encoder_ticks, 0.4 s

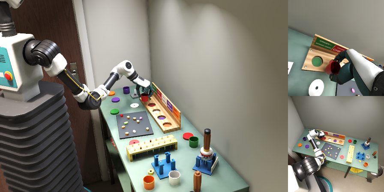R joints 18 17 87 -16 -88 63, 481 -439 81, 0 0 -100, 38 -92 0, 41, tips 15 18 124, 24 73 126, 6 73 125, -10 43 56, -22 42 51. Torso joints 443. Base. Camera -916 -1119 873, 80 39 -46, 41 -91 -6
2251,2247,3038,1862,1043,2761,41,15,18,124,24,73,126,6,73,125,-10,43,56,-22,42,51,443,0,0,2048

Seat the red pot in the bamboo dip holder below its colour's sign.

2325,2245,2907,1812,989,2927,25,16,31,122,23,66,124,6,68,124,-10,43,56,-21,42,51,443,0,0,2048
